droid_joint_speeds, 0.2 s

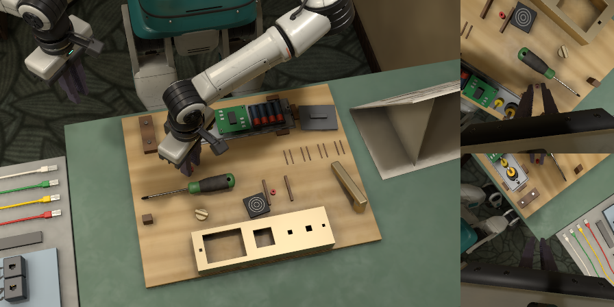R joints 136 75 -123 136 -74 91 13, 299 -293 958, 0 0 -100, 71 -70 0, 14. L joints 98 -8 -110 70 -75 73 120, 447 -92 836, 0 0 -100, 71 -71 0, 21. Torso joints 321. Base. Camera 957 -140 1904, -43 12 -89, 21 98 3

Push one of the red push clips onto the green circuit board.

[0.00, 0.00, 0.00, 0.00, 0.00, 0.00, 0.00, 0.89, -0.04, -0.03, -0.06, 0.01, -0.07, -0.07, 0.05, 0.84, 0.000, 0.000, 0.000, 0.00]
